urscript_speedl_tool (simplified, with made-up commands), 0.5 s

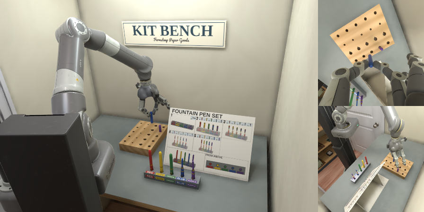R -87 665 1230, 6 100 5, 82 -8 57, 9, tips 0 -18 175, 30 105 172, 0 15 178, -30 104 171. Base. Camera 875, -3 45 89, 100 6 0

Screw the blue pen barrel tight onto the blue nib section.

speedl(in_tool([-0.218, -0.195, -0.046, 0.00, 0.09, -1.37]), a=5)
rq_move(255)
set_thumb([0.000, 0.000, 0.000])
set_index([0.000, -0.014, 0.005])
set_middle([0.000, 0.000, 0.000])
set_ring([0.000, -0.013, 0.008])
set_base([0.000, 0.000, 0.000])
